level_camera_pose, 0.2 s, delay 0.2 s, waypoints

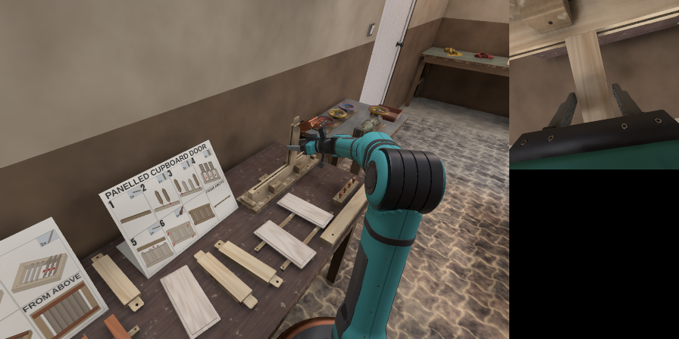R 196 604 1052, -72 34 60, -64 0 -77, 66. Base. Camera 774, 2 58 82, 100 -3 0
R549651513428534560436500423066 B500500500

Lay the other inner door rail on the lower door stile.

R552651509428534560436500423065
